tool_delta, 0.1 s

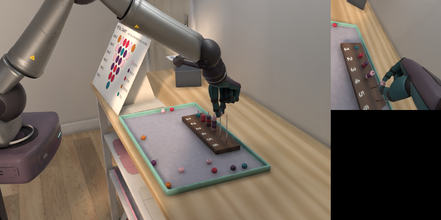R 138 486 1125, 0 100 0, 54 0 84, 3, tips 16 35 124, 16 60 126, 7 45 62, -10 43 56, -22 42 51. Camera 598, -2 39 92, 100 5 0

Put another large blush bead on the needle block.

R500500526500500500497t501510497i501491496m500500500r500500500l500500500
